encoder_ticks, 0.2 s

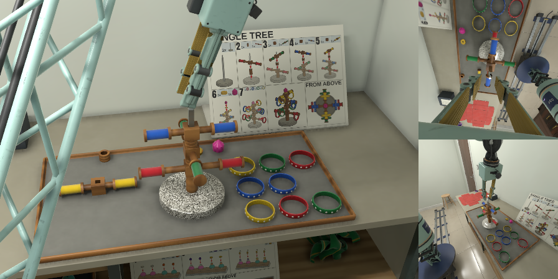R joints 33 36 91 18 65 47, 715 -336 1108, 0 34 -94, -100 -1 -1, 44. Torso joints 144. Camera -222 -197 1642, 80 -16 -57, -19 -98 1
2427,2454,3087,2255,2787,2581,44,144

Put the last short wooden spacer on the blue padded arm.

2412,2436,3094,2260,2782,2598,44,144
